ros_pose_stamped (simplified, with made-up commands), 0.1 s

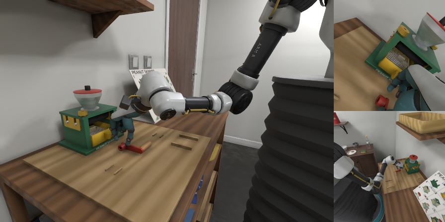R 429 -436 51, 4 -7 -100, 50 -86 8, 20, tips 15 23 125, 15 71 125, 6 44 74, -10 40 66, -21 39 60. Base. Camera 572 45 303, -53 -79 -29, -83 55 2
pose: {position: {x: 0.4287, y: -0.4362, z: 0.0513}, orientation: {x: 0.965, y: 0.259, z: 0.010, w: 0.041}}
gripper: {position: 0.0199}
thumb: {thumb_x: 0.0150, thumb_y: 0.0227, thumb_z: 0.1247}
index: {index_x: 0.0149, index_y: 0.0715, index_z: 0.1252}
middle: {middle_x: 0.0065, middle_y: 0.0439, middle_z: 0.0740}
ring: {ring_x: -0.0099, ring_y: 0.0399, ring_z: 0.0659}
little: {little_x: -0.0209, little_y: 0.0388, little_z: 0.0597}
base: {forward: 0.0000, left: 0.0000, turn_left: 0.000}

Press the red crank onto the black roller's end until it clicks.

pose: {position: {x: 0.4296, y: -0.4380, z: 0.0327}, orientation: {x: 0.964, y: 0.261, z: 0.010, w: 0.041}}
index: {index_x: 0.0148, index_y: 0.0713, index_z: 0.1252}
middle: {middle_x: 0.0065, middle_y: 0.0440, middle_z: 0.0743}
ring: {ring_x: -0.0099, ring_y: 0.0400, ring_z: 0.0652}
little: {little_x: -0.0207, little_y: 0.0386, little_z: 0.0597}
base: {forward: 0.0002, left: 0.0000, turn_left: 0.000}
